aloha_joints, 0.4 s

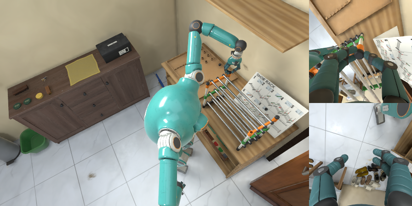R joints 51 86 -118 124 13 -34 26, 123 -393 636, -1 2 -100, 34 94 2, 59, tips 0 -39 145, 12 37 146, -12 37 146. L joints 59 136 -51 126 -56 77 30, 254 454 1055, -4 -2 -100, 94 32 -5, 14, tips 0 15 144, 12 -15 146, -12 -17 146. Torso joints 463. Base. Camera 216 -532 2115, -31 45 -84, 92 37 -14
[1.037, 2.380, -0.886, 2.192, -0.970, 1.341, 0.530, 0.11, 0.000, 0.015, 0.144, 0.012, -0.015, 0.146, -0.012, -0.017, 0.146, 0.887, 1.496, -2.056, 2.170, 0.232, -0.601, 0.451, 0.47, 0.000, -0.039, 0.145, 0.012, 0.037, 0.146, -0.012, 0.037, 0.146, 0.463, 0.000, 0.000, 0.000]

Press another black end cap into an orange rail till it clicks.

[1.036, 2.380, -0.889, 2.196, -0.973, 1.335, 0.532, 0.16, 0.000, 0.019, 0.144, 0.012, -0.019, 0.145, -0.012, -0.021, 0.145, 0.887, 1.495, -2.056, 2.169, 0.233, -0.601, 0.450, 0.47, 0.000, -0.039, 0.145, 0.012, 0.038, 0.146, -0.012, 0.038, 0.146, 0.463, 0.000, 0.000, 0.000]
